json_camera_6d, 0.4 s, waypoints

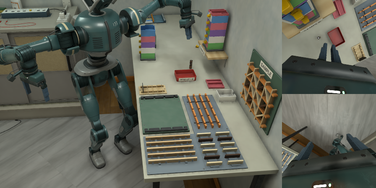R -474 4 1219, 2 81 59, -86 -28 42, 110. L 306 -362 1684, 22 87 44, -60 47 -64, 14. Base. Camera 960, -1 -81 -59
{"right": {"position": [-0.474, 0.004, 1.219], "rotation": [-0.502, 0.514, -0.696, -0.865, -0.282, 0.416], "gripper": 0.110}, "left": {"position": [0.306, -0.362, 1.684], "rotation": [0.767, 0.127, -0.629, -0.604, 0.474, -0.640], "gripper": 0.014}, "base": [0.000, 0.000, 0.000]}

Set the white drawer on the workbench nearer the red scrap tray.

{"right": {"position": [-0.474, 0.004, 1.219], "rotation": [-0.502, 0.514, -0.696, -0.865, -0.282, 0.415], "gripper": 0.110}, "left": {"position": [0.374, -0.230, 1.634], "rotation": [0.493, 0.227, -0.840, -0.854, 0.310, -0.418], "gripper": 0.012}, "base": [0.000, 0.000, 0.000]}
